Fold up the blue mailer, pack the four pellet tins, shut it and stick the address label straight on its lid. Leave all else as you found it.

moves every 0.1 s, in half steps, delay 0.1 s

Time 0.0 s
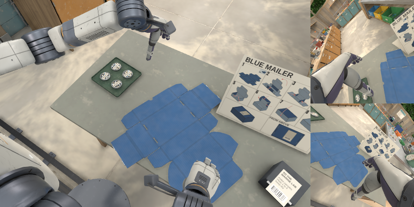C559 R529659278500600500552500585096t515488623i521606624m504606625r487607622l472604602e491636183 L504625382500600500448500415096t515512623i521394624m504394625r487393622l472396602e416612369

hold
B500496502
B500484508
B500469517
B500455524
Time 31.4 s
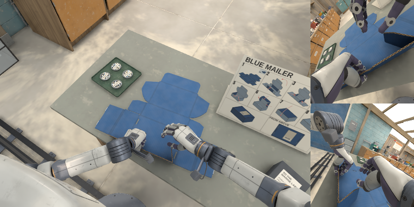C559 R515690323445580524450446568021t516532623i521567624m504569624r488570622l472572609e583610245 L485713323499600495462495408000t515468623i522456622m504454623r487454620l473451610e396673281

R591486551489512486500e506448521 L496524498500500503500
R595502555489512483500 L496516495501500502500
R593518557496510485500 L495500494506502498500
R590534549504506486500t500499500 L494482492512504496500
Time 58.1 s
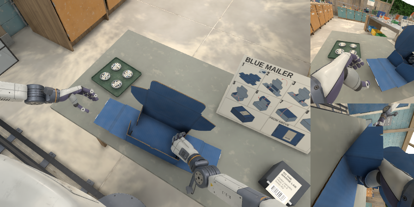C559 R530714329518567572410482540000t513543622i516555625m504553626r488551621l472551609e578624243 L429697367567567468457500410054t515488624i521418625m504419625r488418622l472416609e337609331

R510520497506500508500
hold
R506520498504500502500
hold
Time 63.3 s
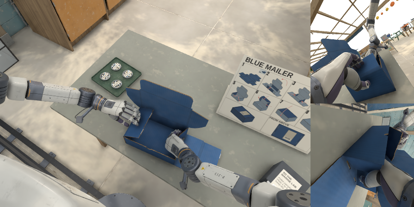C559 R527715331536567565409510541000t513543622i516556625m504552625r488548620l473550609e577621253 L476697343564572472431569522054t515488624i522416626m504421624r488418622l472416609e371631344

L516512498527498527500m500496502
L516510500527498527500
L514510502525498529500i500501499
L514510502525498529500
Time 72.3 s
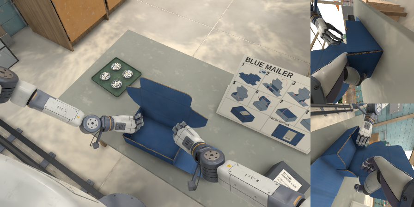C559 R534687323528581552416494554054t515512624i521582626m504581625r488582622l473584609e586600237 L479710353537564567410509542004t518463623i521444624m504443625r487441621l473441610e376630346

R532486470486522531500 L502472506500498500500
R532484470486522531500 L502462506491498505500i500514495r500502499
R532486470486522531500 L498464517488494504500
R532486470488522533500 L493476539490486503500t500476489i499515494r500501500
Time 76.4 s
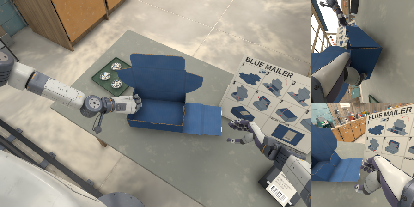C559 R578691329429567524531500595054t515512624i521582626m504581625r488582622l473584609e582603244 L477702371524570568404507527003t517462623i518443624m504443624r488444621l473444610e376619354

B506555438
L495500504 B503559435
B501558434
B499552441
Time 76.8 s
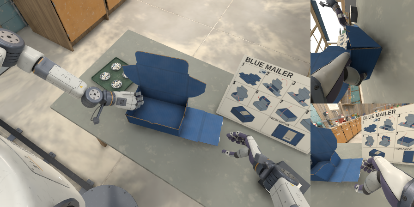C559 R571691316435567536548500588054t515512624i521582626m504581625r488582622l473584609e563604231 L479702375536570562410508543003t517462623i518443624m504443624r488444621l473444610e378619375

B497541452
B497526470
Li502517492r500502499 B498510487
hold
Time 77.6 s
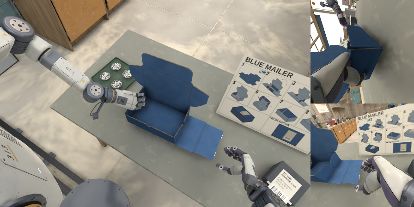C559 R566691304440567544558500581054t515512624i521582626m504581625r488582622l473584609e543604220 L482702374543570557416507554003t517462623i521443624m505443625r488443621l473443610e381619390

hold
hold
hold
R501506502 L500500500
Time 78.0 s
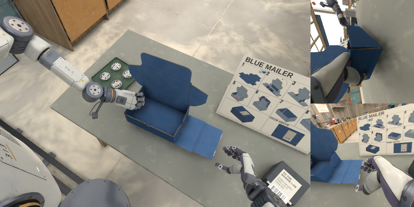C559 R565691305440567543558500581054t515512624i521582626m504581625r488582622l473584609e543604220 L481701374543570557416508554003t517462623i521443624m505443625r488443621l473443610e381619390

R498512504 L497498502500502500500
R496522508 L494498505500506500500
R499534511500498500500 L494496505499508498500
R501544514 L492496506499510498500
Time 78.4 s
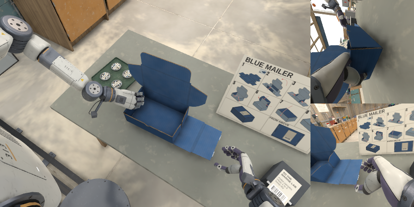C559 R565694306440567543558500581054t515512624i521582626m504581625r488582622l473584609e543605222 L481701375544570556418507556003t517462623i521443624m505443625r488443621l473443610e380619390

R500550516500498500500 L492496506499510498500
R497554515 L492498506500510500500
R491554515 L494498505
R482548516 L497498502500504500500
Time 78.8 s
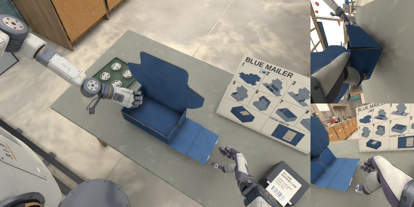C559 R564705309439567542557500582054t515512624i521582626m504581625r488582622l473584609e542614229 L479701376548570553422508562004t517462623i521443624m505443625r488443621l473443610e377618390

R472534522500500500500
R456520532 L500502500
R446506538502498499500 L500508500
R444498539505496496500 L500518497501500502500
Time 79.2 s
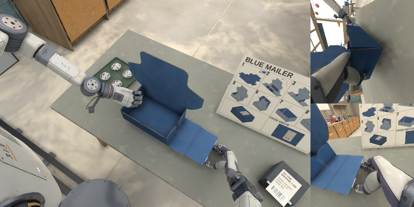C559 R557711314439567542557500582054t515512624i521582626m504581625r488582622l473584609e540620233 L479701376549570553422507562003t517462623i521443624m505443625r488443621l473443610e376618390

R444496536506492495500 L502530496504500505500
R449494535509490493500 L503538498505500506500t501476489r500501500l500502499
R455494533514486492500 L503542498505500506500
R462494530517482489500 L503534498505500506500
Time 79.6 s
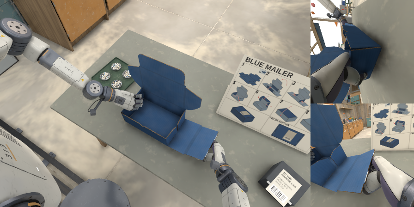C559 R547710322439567543552493585054t515512624i521582626m504581625r488582622l473584609e539620233 L479707376546570554422503562003t518462623i521443624m505444624r488444621l473445609e379621389

R465492527520478487500 L503524498505500506500t499476489m500505498r500503499
R473490521522476485500 L502516499504500505500e527492502
R478490517523476484500 L502518499502500506500e526494500
R485488517524476486500 L502518499m500502499e517500499
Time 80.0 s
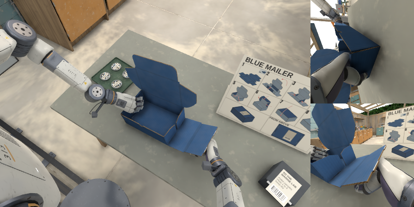C559 R540708327439567543536476590054t515512624i521582626m504581625r488582622l473584609e538624235 L480711376544569557422499562003t519463623i520444624m504446624r488447620l473445609e383622389

R487488516524474486500 Lt500474488i500512495m500504498r500501500e509504498
R490486513524474486500
R490484513526474487500 L503516498
R490484510526474487500
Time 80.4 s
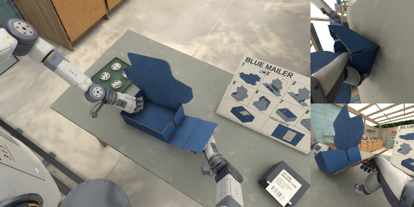C559 R537705329438565543517457589054t515512624i521581626m504581625r488582622l473584609e536628240 L480711376544570557422498562003t519463623i520444624m504447623r488448620l473445609e384621389

R489482511527474486500
R487482510527476486500i500500499
R486482511526476487500
R487484510523478487500
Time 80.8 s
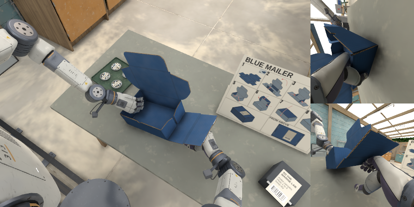C559 R534701331436563545497440580054t515512624i521580625m504581625r488582622l473584609e534631245 L480711376544569557422499563003t519463623i520443624m504447623r488448620l473445609e384621389

R489484509520480490500
R492490506515486493500
R494494505509492495500i501501501
Ri501502501
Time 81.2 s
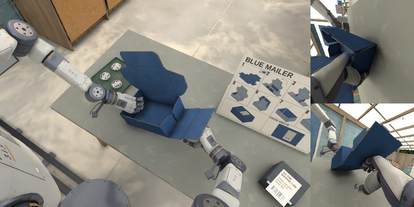C559 R532698332435561545484431570053t515512624i520580625m504581625r488582622l473584609e532633251 L480711376545569556422499563003t520463623i520443624m504447623r488448620l473445609e384622389

R501500502502498499500
Ri501501500
Rm500501500
hold
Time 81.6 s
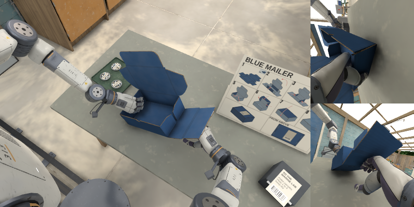C559 R532698332435561545482430569054t515512624i521581626m504581625r488582622l473584609e531633252 L480711376545569556422499563003t520463623i520443624m504447623r488448620l473445609e384622389

R504502502 L501512494498498507500t499487495i500507498m500501499
R508504501496502501500 L503508488492498509500t499500500i500501500m500501500
R517508499490508503500 L505506483489496511500t500502500i500498500m500498500r500498500l500498500
R526514495483512508500 L506504488487496513500t500503500i500496500m500495501r500495500l500495500
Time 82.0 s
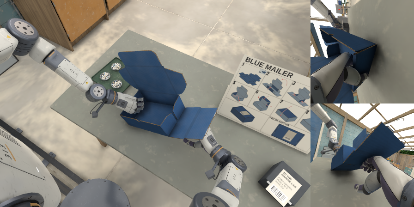C559 R533698333435562545484431571054t515512624i522582626m504582625r488582622l473584609e531633252 L480712374543573554422499563005t520465624i519442624m504448623r488448620l473445609e385621389

R534518491477516510500 L507502492486494514500t499510500i501489500m500485501r500489500l499486500
R538522490474518513500 L506500495486494514500t497525500i501479501m500474502r500476501l499475501
R537520492471520512500i499500500 L505500496486496514500t496534500i501465500m500470502r500470502l500472501
R532520492471522512500e511486491 L504500499487496513500t497523500i501478500m500480501l498476498
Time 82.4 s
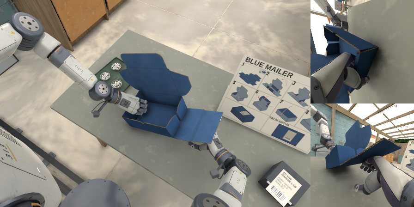C559 R540702331435563542497443582055t515512624i522582626m504582625r488582622l473584609e531633251 L481712372534581548420498560041t518482624i520424625m504427625r488430621l472425610e391616390

R527518492473524511500 L505500496487496513500t498510500i501487500m500487500r500485500l501488497
R518518491474524513500 L505500493487496513500i501495500r500492499l501495498
R513516490474524513500i500499500 L506500495486496514500m500496500
R513514490474524513500 L508502497486494514500
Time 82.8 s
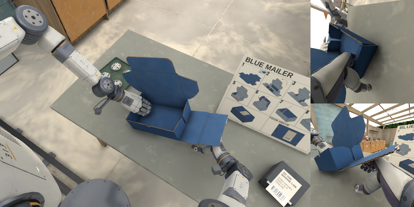C559 R544706329436565540516460590054t515512624i521582626m504582625r488582622l473584609e534630248 L482712371525588541419497558075t516498624i520408625m504409625r488409622l473409609e398610390

R514514489474524513500 L508502497487494513500
R514514489474526513500 L505502496487496513500i501498500
R516512488476524511500 L505502496487496513500i502498500
R516508488479522512500 L505502496487496513500
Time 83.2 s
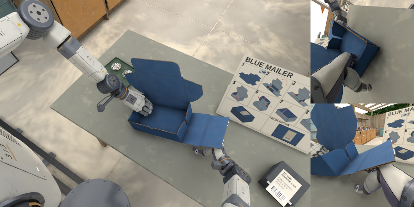C559 R547709327436566539536480591054t515512624i521581626m504582625r488582622l473584609e537626242 L482713371516593533417495556075t516498624i520407625m504408625r488408621l473408608e405604389

R513508490483516508500 L506504495487496513500
R509504493489510506500 L506504498487496513500
R505502496494506502500 L508504497486496511500
L508504497486496511500
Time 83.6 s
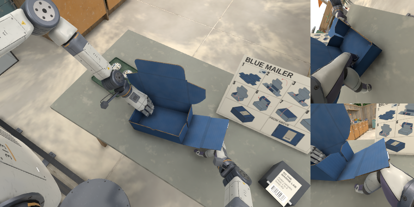C559 R549710325436567539546492589054t515512624i521581626m504582625r488582622l473584609e538623239 L483713370507597524416493553075t516498624i521409626m504408625r488408621l473408608e413599387

L506504495489496511500
R501500502500500500500 L503506495i501496499
L502506493
L499506493
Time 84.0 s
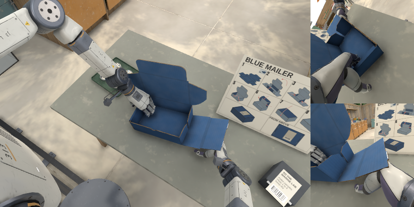C559 R549710325437567539546492588054t515512624i521581626m504582625r488582622l473584609e539622239 L484713369501598518415492552074t516498624i521409625m504408625r488408621l473408608e419596384

L501510494
L499514496i501496500
L500516497i501496500
L499518498
